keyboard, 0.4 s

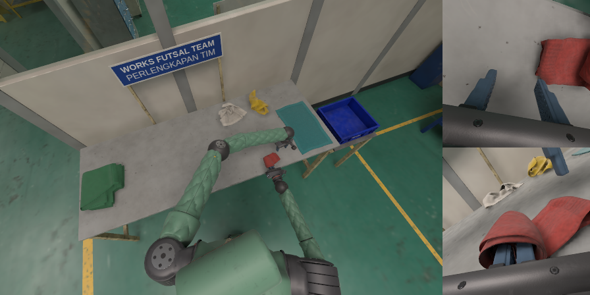R 225 1329 564, -32 2 95, 90 32 30, 4. L 327 1296 653, 1 100 0, -92 0 -38, 55. Base. Camera 2160, -8 88 46, 100 9 0

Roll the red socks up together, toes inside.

R> d7 w2 k5 j14 x4 L> a2 r14 s4 z23
